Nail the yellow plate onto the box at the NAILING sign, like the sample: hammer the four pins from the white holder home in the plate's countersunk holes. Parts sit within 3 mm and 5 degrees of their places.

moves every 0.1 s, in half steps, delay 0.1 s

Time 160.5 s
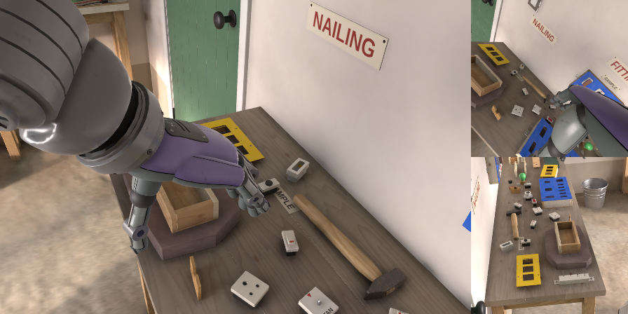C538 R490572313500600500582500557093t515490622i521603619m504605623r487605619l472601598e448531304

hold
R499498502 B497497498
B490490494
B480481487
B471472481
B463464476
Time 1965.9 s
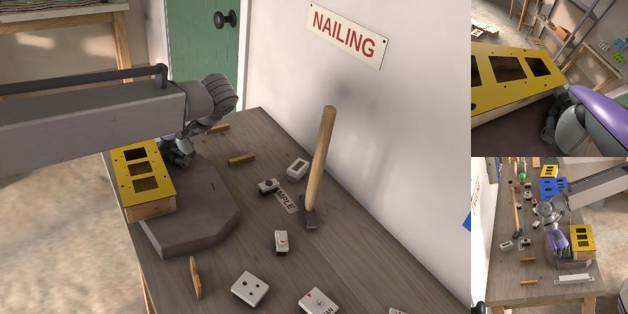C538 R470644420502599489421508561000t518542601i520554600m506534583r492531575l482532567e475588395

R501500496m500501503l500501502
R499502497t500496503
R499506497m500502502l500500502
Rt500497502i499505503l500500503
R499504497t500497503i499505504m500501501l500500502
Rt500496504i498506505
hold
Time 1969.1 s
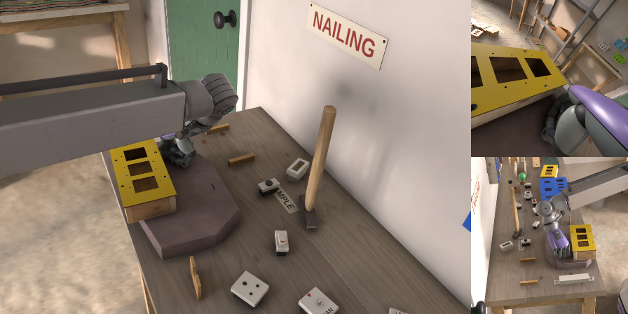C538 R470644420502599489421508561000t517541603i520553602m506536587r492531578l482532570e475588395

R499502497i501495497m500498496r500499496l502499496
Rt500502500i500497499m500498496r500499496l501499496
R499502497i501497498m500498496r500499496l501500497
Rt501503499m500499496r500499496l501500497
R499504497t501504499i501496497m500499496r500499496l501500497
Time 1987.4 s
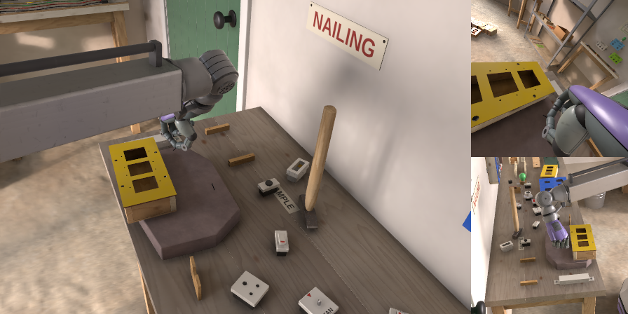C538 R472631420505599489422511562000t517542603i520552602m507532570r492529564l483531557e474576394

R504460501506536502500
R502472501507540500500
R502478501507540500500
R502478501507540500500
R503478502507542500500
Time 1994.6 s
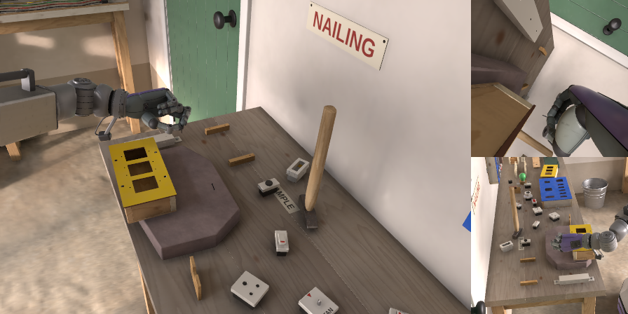C538 R475621424578520441559503580000t517544602i520553603m505553609r492529564l483531557e409599408

Rm500494500
Rm500494500
Rm500494500
Rm500497501
Rm500499502
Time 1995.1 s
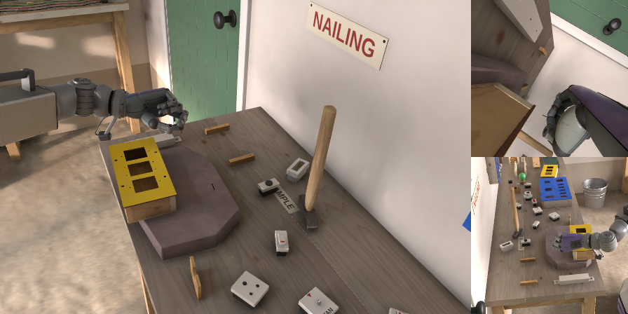C538 R475621424578520441559503580000t517544602i521553603m505542609r492529564l483531557e409599408

Rm500500503
Rm500501503
Rm500502503
Rm500503503
Rm500501502
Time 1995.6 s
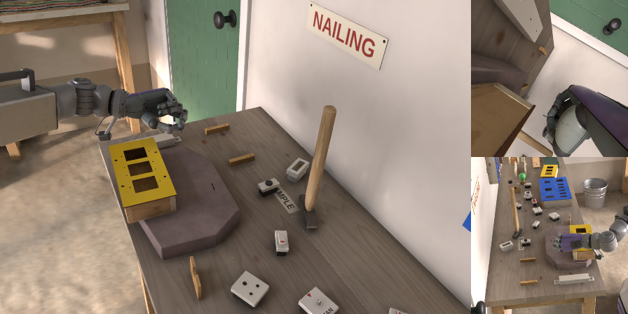C538 R475621424578520441559503580000t517544602i520553603m505543613r492529564l483531557e409599408

hold
hold
hold
Rm500500499
hold
hold
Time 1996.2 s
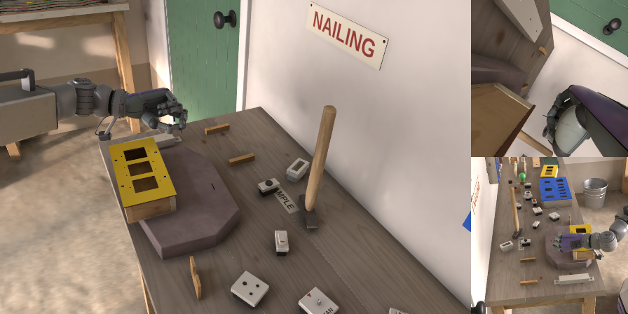C538 R475621424578520441559503580000t517544602i520553603m505544615r492529564l483531557e409599408

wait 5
Rm500499499
hold
hold
hold
hold
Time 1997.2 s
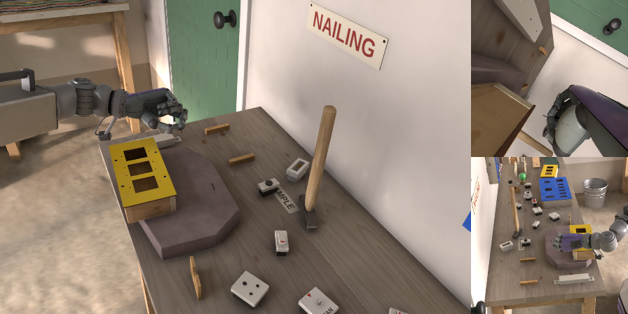C538 R475621424578520441559503580000t517544602i520553603m505543613r492529564l483531557e409599408

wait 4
R494496491503500499500
R485494483504500498500
R474492474508500496500
R468490469511500495500
R465490465511500495500
R465490465508500496500
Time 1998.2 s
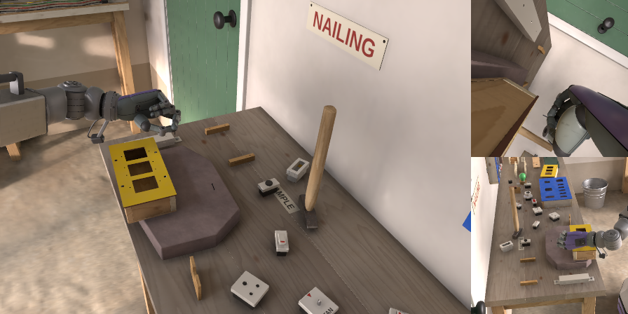C538 R470620420579521442559497580000t517544602i520553603m505543613r492529564l483531557e405599403

R468494469
R470498473503500499500
R475500476
R483500479
R490500486
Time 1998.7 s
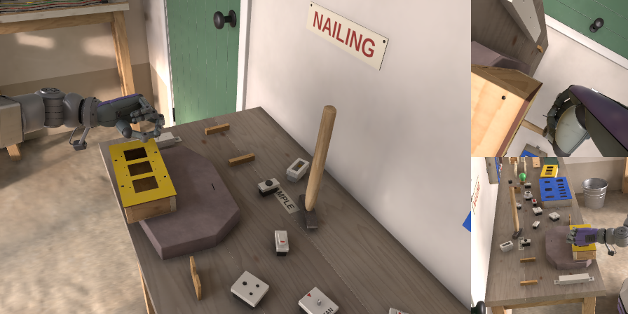C538 R462619413580522444559493581000t517544602i520553603m505543613r492529564l483531557e397599396

hold
hold
hold
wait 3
R501506498
R501514498501500498500
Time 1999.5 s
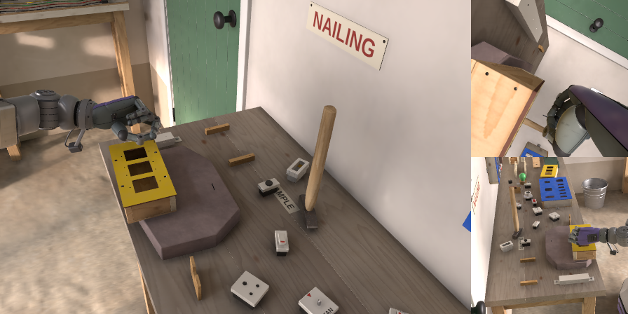C538 R461619411579522443559493580000t517544602i520553603m505543613r492529564l483531557e396599394

R499518497
R499516497501500498500
R499510497
hold
hold
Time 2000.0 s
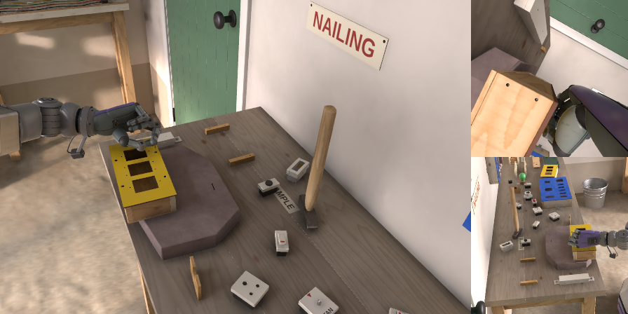C538 R461623411580521443559492580000t517544602i520553603m505543613r492529564l483531557e396602394

hold
hold
hold
hold
R500498500
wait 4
R501522498
R501542498
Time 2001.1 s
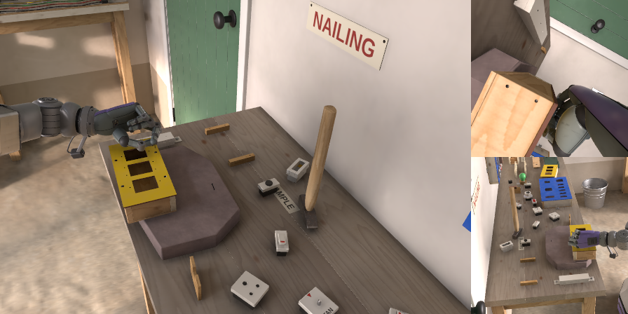C538 R461623412580521443559492580000t517544602i520553603m505543613r492529564l483531557e396602395

R499536497
Rm500499500
R501498498m500498499
R501488498m500496497
R501488498m500494496
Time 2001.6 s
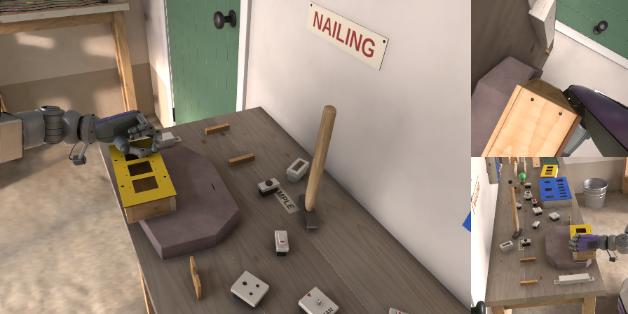C538 R461628412580521443559492580000t517544602i520554603m505544614r492529564l483531557e396607395

Rm500494495
Rm501494495
hold
Ri500495497m501498499
hold
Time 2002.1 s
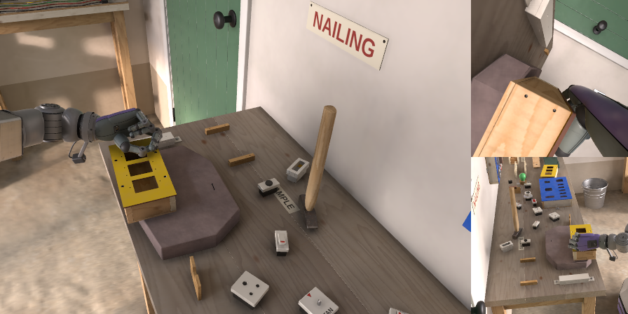C538 R461627412580521443559492580000t518544603i520554603m505539610r492529564l483531557e396606395

hold
R499492497
R501486498
R503478499
R506474502
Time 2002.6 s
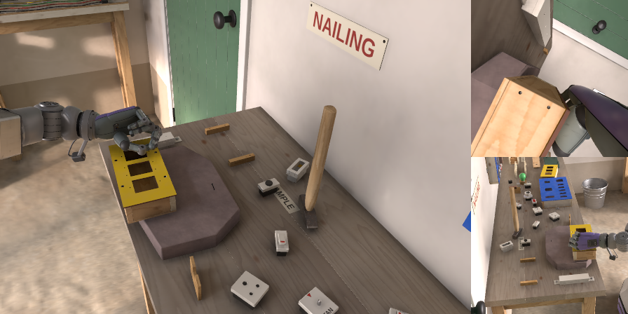C538 R461625412580521443559492580000t518544603i520554603m506539611r492529564l483531557e396605395

R511470505
R519470508
R529476514
R535488520
R540494526
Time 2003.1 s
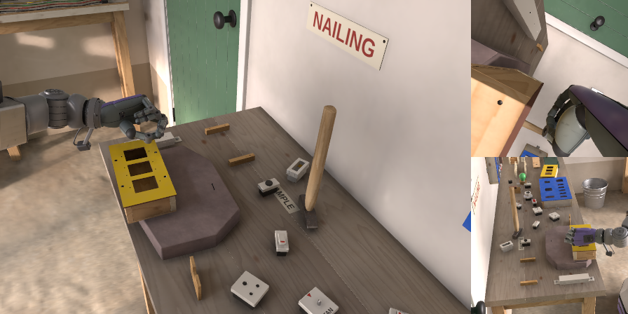C538 R466619414580521443559492580000t518544603i520554603m506539611r492529564l483531557e399599397

R540496526
R535496520
R526498515
R514498507
hold
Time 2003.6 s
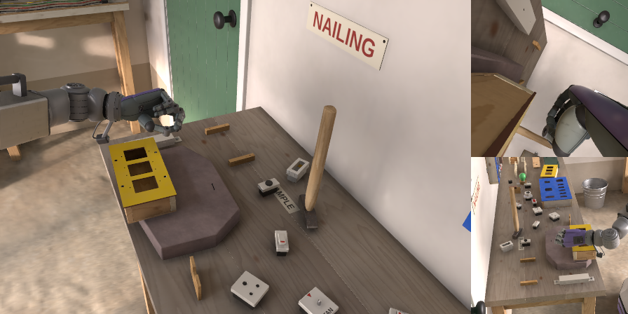C538 R474619420580521443559492580000t518544603i520554603m506539611r492529564l483531557e407599403

hold
hold
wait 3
R501494498504500508500
R503492499509498515500
R504488498513496523500
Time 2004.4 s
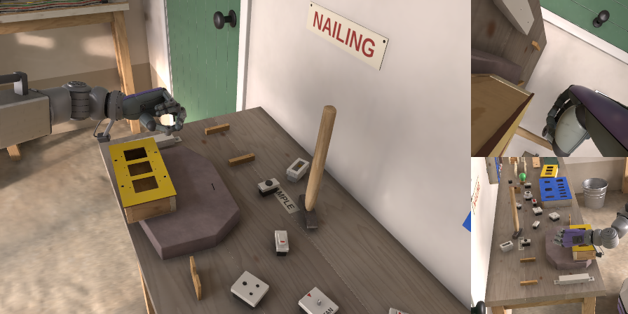C538 R475618420579525444559492580000t518544603i520554603m506539611r492529564l483531557e408599403

R506488499516496530500
R507486497519494534500
R507486497517494535500
R507484497517494535500
R508486498517494535500
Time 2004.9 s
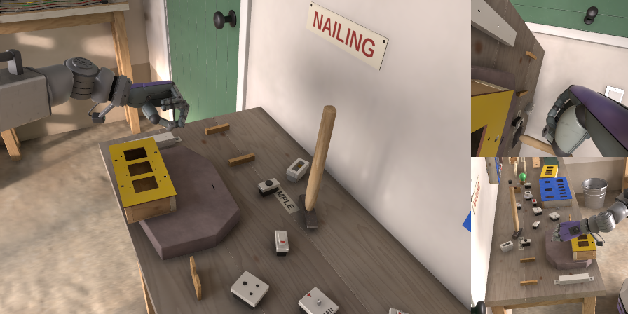C538 R476617421571552452557497582000t518544603i520554603m506539611r492529564l483531557e413586399

R508486498519494534500
R509490497519496534500
R509496494519496534500
R512502493517496535500
R513506492517496535500
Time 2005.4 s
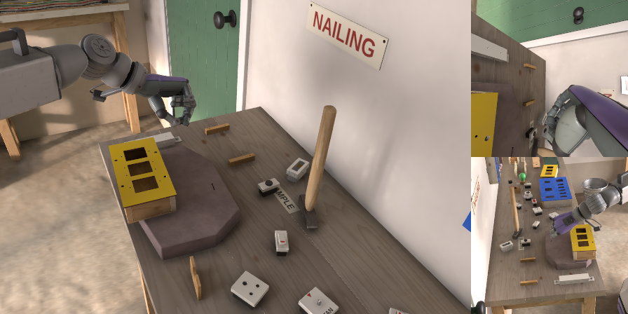C538 R477616421554576465554500584000t518544603i520554603m506539611r492529564l483531557e422574393

R513510492516496537500
R512512489516496537500
R512514489516496537500
R514514490517498535500
R513514492517498535500
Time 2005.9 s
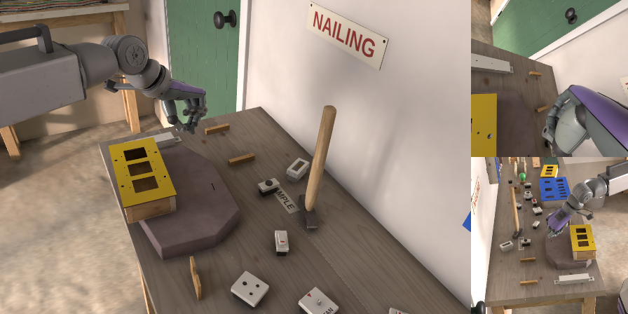C538 R479620419528593478550505586000t518544603i520554603m506539611r492529564l483531557e436569386

R513514492516498537500
R514514490516496537500
R514520490515496536500
R511526491514498533500
R505534492511498524500
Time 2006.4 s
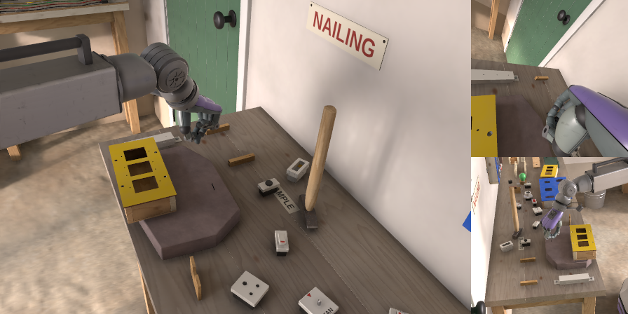C538 R482625418499600491546508588000t518544603i520554603m506539611r492529564l483531557e453570380

R503538492507500514500
R499538494
R496536495
R496536495
R496534495
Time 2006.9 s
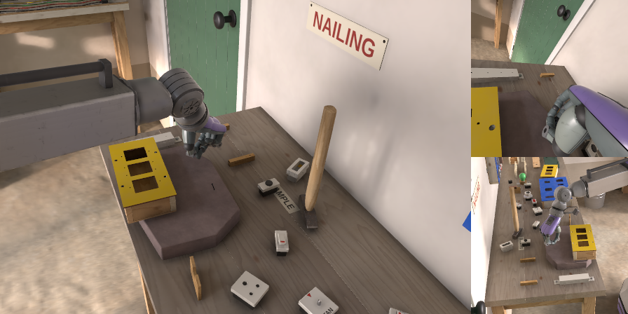C538 R482634417490599496545509589000t518544603i520554603m506539611r492529564l483531557e459579377

R498532496
R497524498
R497514498
hold
R499498497
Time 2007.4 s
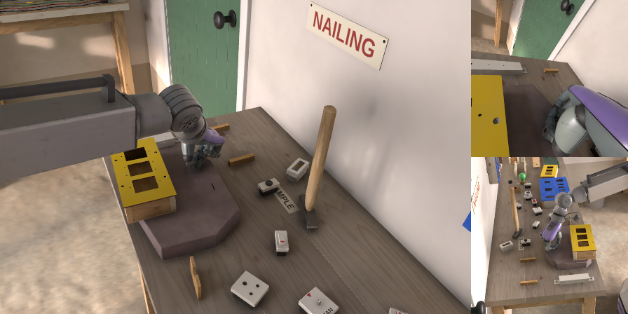C538 R481641417490599496545509589000t518544603i520554603m506539611r492529564l483531557e458585377

hold
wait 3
Rm500494493
Rm501493493
Rm500494494
Rm500498498
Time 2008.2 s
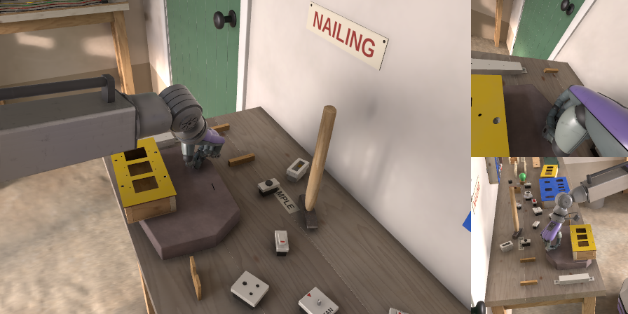C538 R481641417490599496545509589000t518543603i520554603m506536607r492529564l483531557e458585377

Rm500501501
hold
Rm500501501
hold
hold
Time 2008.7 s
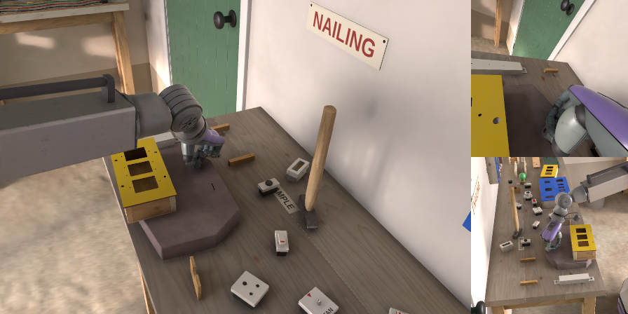C538 R481641417490599496545509589000t518544603i520554603m506537608r492529564l483531557e458585377

R499500497
R499504497
R499506497
R499504497
hold
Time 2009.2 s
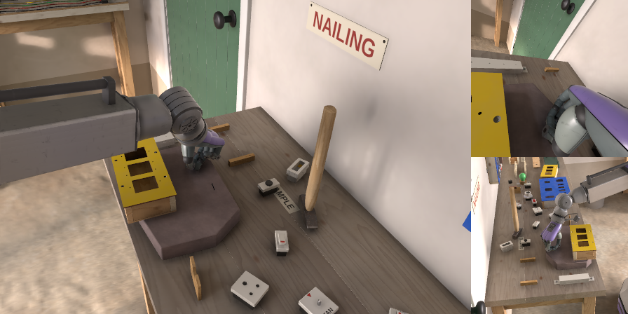C538 R481642417490599495545509589000t518544603i520554603m506537608r492529564l483531557e458586377

hold
hold
Rt500504498i500497499r500500499
Rt500499500i500501500r500500501
Rt500498500i500502500r499500500
Rt500497500i500502500r500500499
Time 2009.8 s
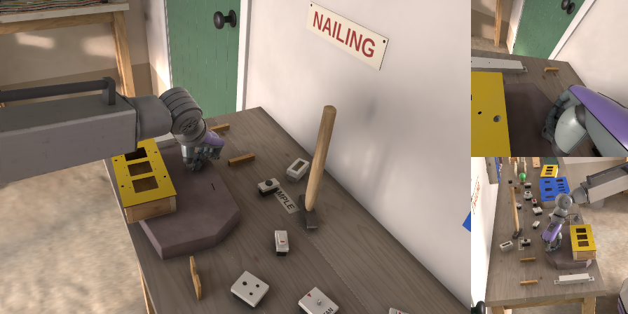C538 R481642417490599496545509589000t518543603i519554603m506537608r493529565l483531557e458586377

Ri500503500r500500499
Rt499495502i499504501m500501499r500500502l500500502
Rt499493502i499505501m500498491r499501506l500500506
Rt499494502m500498485l499501510
Rm500498483l500500506
